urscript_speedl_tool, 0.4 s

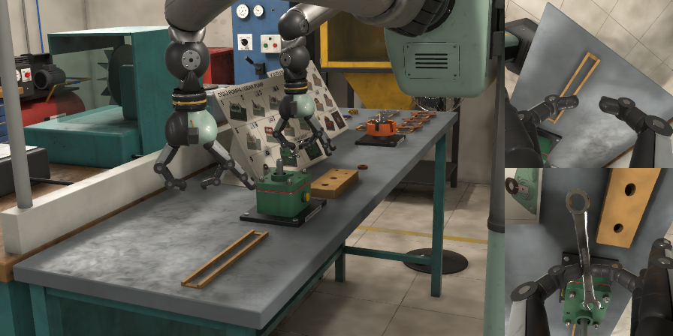R 105 386 1672, 2 100 -1, 98 -2 -19, 7, tips 0 -16 130, 23 87 142, 0 9 130, -23 79 145. L -117 330 1140, -1 100 0, -100 -1 -6, 24, tips 0 22 129, 23 -102 129, 0 -20 130, -23 -101 131. Base. Camera 511, -1 25 97, 100 4 0

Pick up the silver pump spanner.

speedl(in_tool([0.030, -0.193, 0.017, 0.15, -0.05, -0.97]), a=5) # right
rq_move(255) # right
set_thumb([0.000, 0.004, -0.004]) # right
set_index([0.000, 0.000, 0.000]) # right
set_middle([0.000, 0.003, 0.003]) # right
set_ring([0.000, 0.000, 0.000]) # right
speedl(in_tool([0.000, 0.002, 0.001, 0.00, 0.00, 0.00]), a=5) # left
rq_move(206) # left
set_thumb([0.000, 0.000, 0.000]) # left
set_index([0.000, 0.000, 0.000]) # left
set_middle([0.000, 0.000, 0.000]) # left
set_ring([0.000, 0.000, 0.000]) # left
set_base([0.000, 0.000, 0.000])
